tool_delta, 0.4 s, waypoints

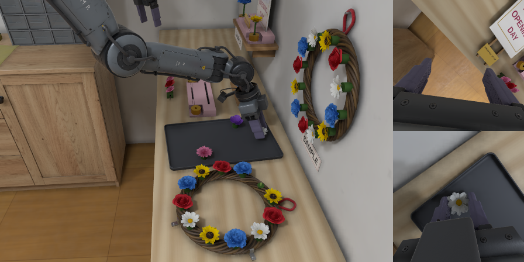R 202 613 774, 38 91 -13, -31 0 -95, 36. L -189 468 1316, 15 99 -1, 64 -11 -76, 94. Base. Camera 644, 0 62 78, 100 0 0

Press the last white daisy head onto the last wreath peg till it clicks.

R510502478500500501495 L500500500 B500500500
